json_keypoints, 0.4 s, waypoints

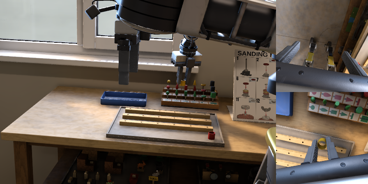R 291 -580 142, 10 -17 -98, -89 -46 -1, 22. L 399 64 314, 0 0 -100, 0 -100 0, 110. Base. Camera 259 846 502, 14 -95 -28, -99 -16 4
{"right": {"points": [279.4, -558.8, 259.9, 309.6, -570.0, 142.4, 272.2, -589.3, 142.2]}, "left": {"points": [398.6, 64.3, 433.9, 398.5, -0.8, 314.0, 398.5, 129.2, 313.9]}, "base": [0.0, 0.0, 0.000]}

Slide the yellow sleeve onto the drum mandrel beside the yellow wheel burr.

{"right": {"points": [209.1, -680.1, 259.9, 232.2, -700.5, 142.4, 194.6, -707.1, 142.3]}, "left": {"points": [398.6, 64.2, 433.9, 398.6, -0.8, 313.9, 398.6, 129.2, 313.9]}, "base": [0.1, 0.0, 0.000]}
